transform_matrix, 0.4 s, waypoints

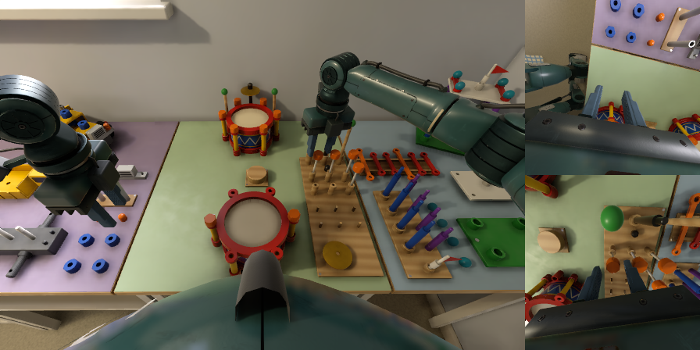R 574 -152 127, -1 2 -100, 26 -97 -2, 40. L 342 270 189, 1 0 -100, 100 0 1, 35. Base. Head 0 48. Camera 108 0 545, 67 0 -74, 0 -100 0
right matrix: 0.965 0.261 -0.008 0.574 0.261 -0.965 0.018 -0.152 -0.003 -0.019 -1.000 0.127; gripper: 0.040
left matrix: 0.001 1.000 0.010 0.342 1.000 -0.001 -0.005 0.270 -0.005 0.010 -1.000 0.189; gripper: 0.035
base: 0.000 0.000 0.000
head: 0.000 0.838

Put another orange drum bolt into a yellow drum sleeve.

right matrix: 0.965 0.261 -0.010 0.574 0.262 -0.965 0.025 -0.152 -0.003 -0.027 -1.000 0.113
left matrix: 0.001 1.000 0.010 0.341 1.000 -0.001 -0.005 0.271 -0.005 0.010 -1.000 0.188
head: 0.004 0.829
